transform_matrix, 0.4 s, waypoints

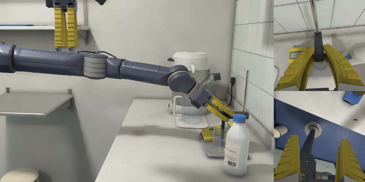R 429 -124 421, 0 0 -100, 5 -100 0, 110. L 986 76 155, 79 -15 -59, -19 -98 0, 24. Camera 540 -857 468, 10 97 -22, 100 -10 0
right matrix: 0.999 0.053 0.000 0.429 0.053 -0.999 -0.001 -0.124 0.000 0.001 -1.000 0.421; gripper: 0.110
left matrix: 0.578 -0.188 0.794 0.986 -0.112 -0.982 -0.150 0.076 0.808 -0.002 -0.589 0.155; gripper: 0.024

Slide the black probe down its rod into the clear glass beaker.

right matrix: 0.999 0.054 0.000 0.429 0.054 -0.999 -0.001 -0.124 0.000 0.001 -1.000 0.421
left matrix: 0.579 -0.188 0.794 0.987 -0.112 -0.982 -0.150 0.076 0.808 -0.002 -0.589 0.155; gripper: 0.044
